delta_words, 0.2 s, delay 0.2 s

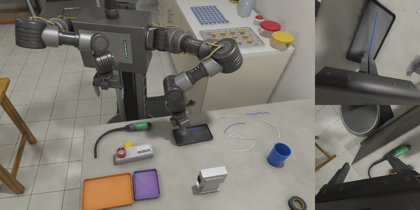R -229 768 785, 0 100 0, 99 0 -17, 110. L 130 878 645, 23 97 -9, 40 -18 -90, 1. Base. Camera 929, 0 73 68, 100 -1 0

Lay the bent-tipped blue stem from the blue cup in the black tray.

R away 1 L left 4 down 22 away 2 cw 1 close 1
